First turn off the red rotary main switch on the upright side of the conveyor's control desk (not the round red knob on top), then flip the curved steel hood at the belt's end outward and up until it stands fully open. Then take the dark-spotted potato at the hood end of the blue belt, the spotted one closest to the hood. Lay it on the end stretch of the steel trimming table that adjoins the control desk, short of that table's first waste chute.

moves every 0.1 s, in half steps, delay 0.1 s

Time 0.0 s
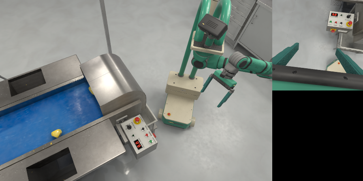C556 R615751396470590470450512586128e715738442

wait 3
R500502496499502502500
R501504494
R501506492497504501500
R500508491497504501500
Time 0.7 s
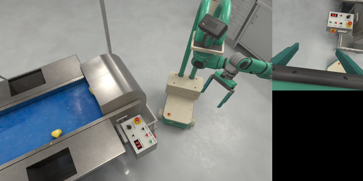C556 R615751396469590469450512586128e715739442

R500512489498504504500e502530490
R501512487497506503500e503538488
R503514484496508505500e505538489
R501516483496508505500e504540491
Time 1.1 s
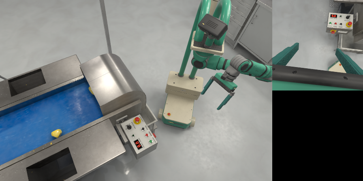C556 R615754393466589469454513588128e716745440

R502518481496508505500e503544488
R501520478494508504500e501548487
R501522478493508506500e501554487
R499526478493510506500e500558489
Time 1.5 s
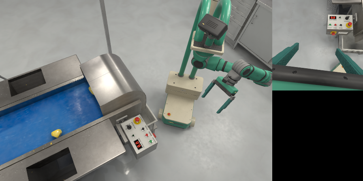C556 R615758389461586468459515590128e716755438

R498528475493510506500e499562488
R496530474493510506500e494566489
R495532476490510507500e493570490
R495534476490510507500e491574492
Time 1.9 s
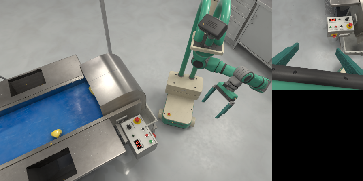C556 R615764384454582467465518592128e716768435

R493536475490510507500e488576493
R490540474490512507500e484578493
R490542474490512507500e480582496
R489544475489510506500e477584497
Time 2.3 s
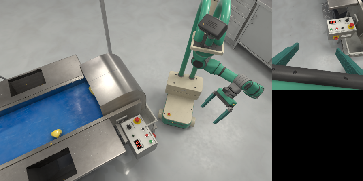C556 R613772378447577465473523593128e713785433

R486546477489510506500e474584500
R482548477489510506500e471586502
R481550479489508506500e465588504
R479552482489508506500e461588509
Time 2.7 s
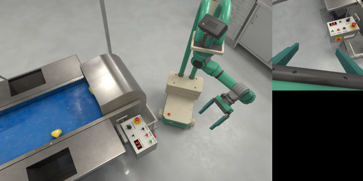C556 R610783373440571464479530593128e707804433

R477552483489508506500e458588512
R474554484489508506500e454586515
R473556486489508506500e450584520
R472556490489508504500e447582522
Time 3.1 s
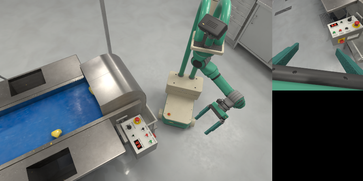C556 R606793369435566462483536592128e698824435

R468558493489506504500e443580525
R467558495489506504500e441578531
R466558498489506504500e439574534
R462558501490506502500e436570535
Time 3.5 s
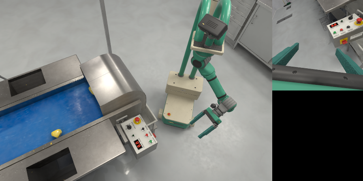C556 R598807367429559461487544589128e685842441

R462556503490504502500e435566539
R461554505490504502500e433562543
R459552508490506502500e431558544
R458550510490506502500e430554546
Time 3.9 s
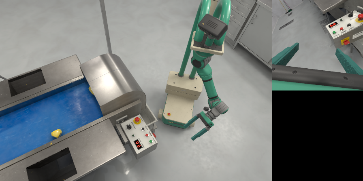C556 R591819367427554459489550586128e670858450

R458548512490504502500e431548548
R455546513492504503500e430544550
R457544514491504505500e431538553
R457542514491504505500e433534554
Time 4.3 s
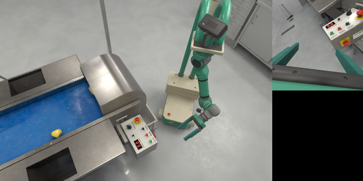C556 R580831370423549458492557582128e655869461

R458542516492504503500e435528554
R459544519492504503500e437524555
R461544520494504504500e440520557
R463544521495504502500e445516557
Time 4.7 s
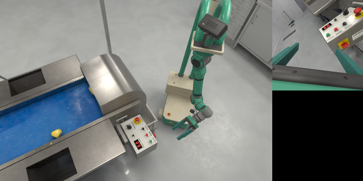C556 R572839373421544458493561579128e640875474

R465544524496504500500
R467546525496504500500
R466544527496502500500
R469544530496502498500
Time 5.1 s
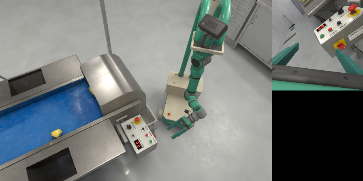C556 R563851379418541459494565576128e629878486

R473544532496504498500
R476542529e471500551
R476540529499502497500
R478538530497504497500
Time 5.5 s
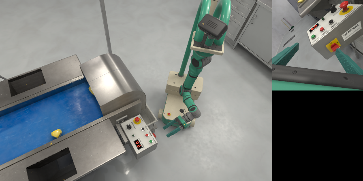C556 R557860385418540460496567574128e620879499

R481534529497502497500
R484532528499502497500
R486528527499502497500
R488526523500502496500
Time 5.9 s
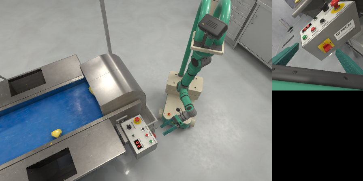C556 R552868392418541461499569573128e614878509

R489524521
R490520518501502498500
R494516515
R495512511
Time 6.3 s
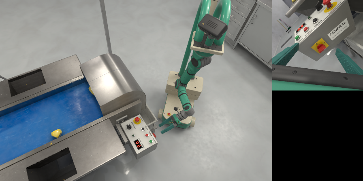C556 R550873397418542462502569573128e612877515

R496508509501502498500
hold
hold
R497506501496492500460
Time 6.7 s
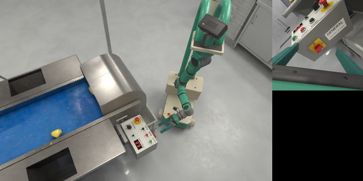C556 R549875399418543463503569573128e611876517

R496514500491486500460
R495520502488480501460
R495522502487474501470
R494524504486470503500
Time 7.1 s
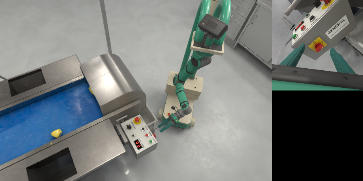C556 R548878399422540453496573569073e606873526

R496524505484470502500
R496526505485470500500
R493526501487472501500
R484526486488476501500
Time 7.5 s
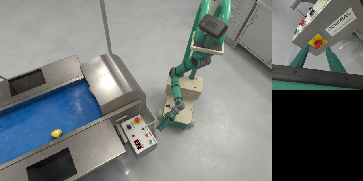C556 R547883400432534435483579559058e599865544

R474526469491484500500
R469522460496492500500e479506473
R469516460e478510464
R477512468500498500500e489512469
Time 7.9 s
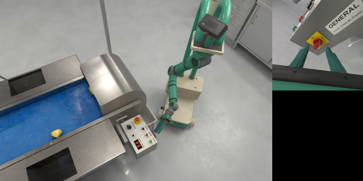C556 R543889395442528423475583549058e595863545

R485508478
R494504489
hold
hold
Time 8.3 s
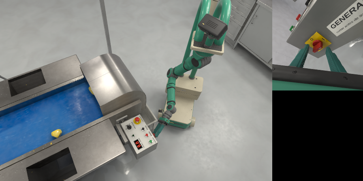C556 R538891389443528423474583549058e593865540

R500500500500500500460
R500500500500500500460
R500500500500500500460
R497500503502500501490
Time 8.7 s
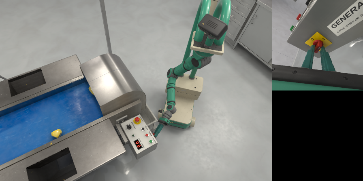C556 R538891388443527422474583549018e594865539

R498502504502500501485
R499500502500502500500
R497500501502502501500
R497502501512500507500
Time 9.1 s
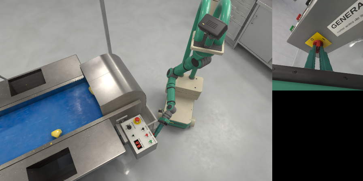C556 R538891389443528423474583549012e593865539

R497502503523500512500
R497502503530500515500
R497502503533500519500
R497502503535500520500e463494471
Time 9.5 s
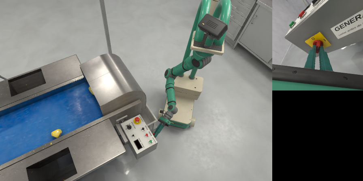C556 R538891389440536428466570563012e587864537

R497500503535500520500e466496468
R497500501533502519500e474500465
R497500501533502519500
R497500501533500519500
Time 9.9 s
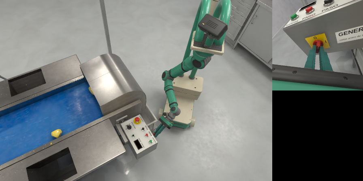C556 R538891389435545439458546578012e580863530

R497500501533500519500
R497500501533502519500e492508457
R497500501531502518500e492506457
R497500501526500516500e496506463
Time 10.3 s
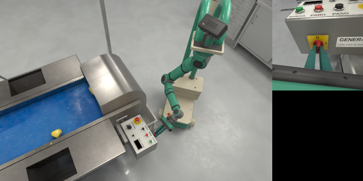C556 R538891389428550451454518587012e578864521

R497500501521500511500e499504471
R497500501514500508500e498502480
R498500499508500506500e499502487
Re499502493
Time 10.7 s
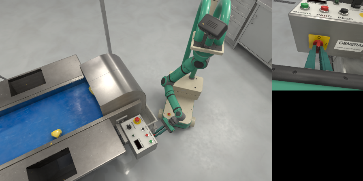C556 R538891389424550458453502588012e577865515

R498500499501500503530
hold
hold
R501498498500500500500
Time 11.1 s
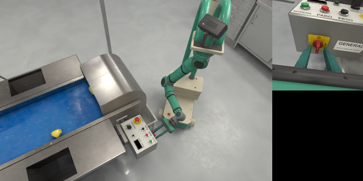C556 R538891390424550459453500588042e577865514

R504498502
R521496518498496499500
R537492536497490501500e480480550
R540494554494480504500e453452587
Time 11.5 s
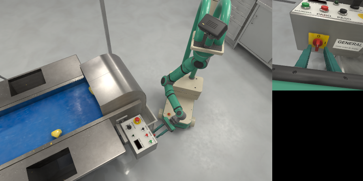C556 R541891392425550457451501587042e577865516

R537498571491472505500e439424620
R527502577491466505500e440406631
R519504576491464505500e451396627
R514506572490464502500e466394618
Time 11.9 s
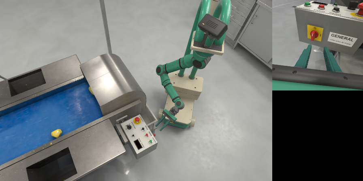C556 R548890407434543438433504574042e565850539

R512508568490464502500e482398606
R508508560492468503500e496414590
R504506550492472503500e508432571
R504504537495478502500
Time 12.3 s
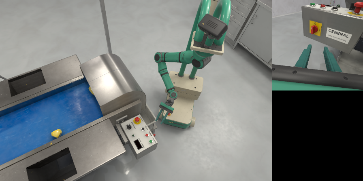C556 R550891420448537423418506557042e561830562

R502504525497486501500
R501502513
R500502504500498500500
hold
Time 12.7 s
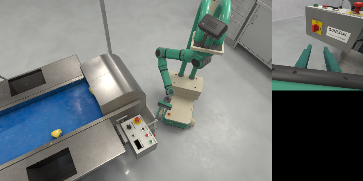C556 R550892426457534417412506548042e564823570

hold
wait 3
R501500503
R502500505
R502500505e515504511
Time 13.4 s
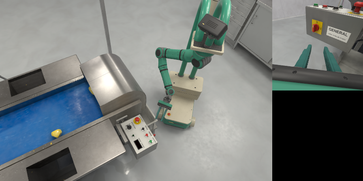C556 R550892427457534417412506548042e564823570

R501500507501500503500e519506512
R500500509e520504513
R502500510499500502500e522504514
R504500511499500502500e524506515
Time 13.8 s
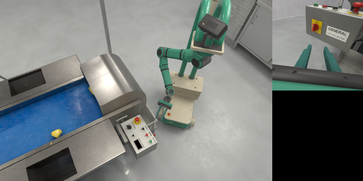C556 R551892428457534417412505548042e568823573

R503500512501500503500e528506516
R503498512501500503500e531508518
R503500512500500504500e536508518
R504500515e538510519
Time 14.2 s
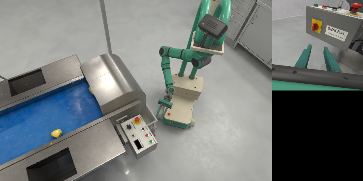C556 R552892431456533417412503548042e574825576

R504498515498502504500e542510518
R507498514500502504500e545512517
R506500516500500504500e548512519
R506498516500500504500e553510519
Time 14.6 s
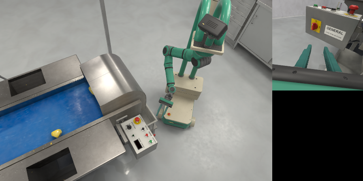C556 R553892434454532417413500549042e583827580

R506498516501502507500e556512518
R507496514501502507500e557512514
R507496514499500506500e562512514
R509496515499500506500e564512513
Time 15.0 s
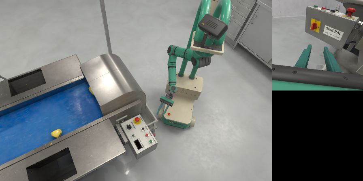C556 R554891438452530418413496549042e595830584

R509496515501502507500e568514510
R507494514502502510500e571514507
R505494513502500510500e573514503
R506494511500500509500e574514500
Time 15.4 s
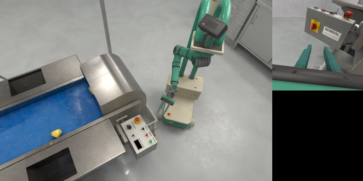C556 R556890441449528418414489550042e610833586

R506492511500502509500e576516496
R506492511501502512500e578516492
R507492510503502512500e577516488
R505492509503502512500e577516484
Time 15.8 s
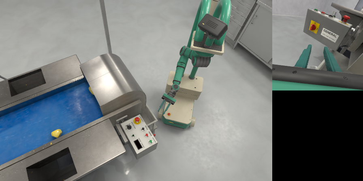C556 R557889444446524419416482551042e627836586

R501488507503502512500e577516479
R502490505503502512500e577518473
R502490505503504512500e577518468
R499490506505504513500e576516466
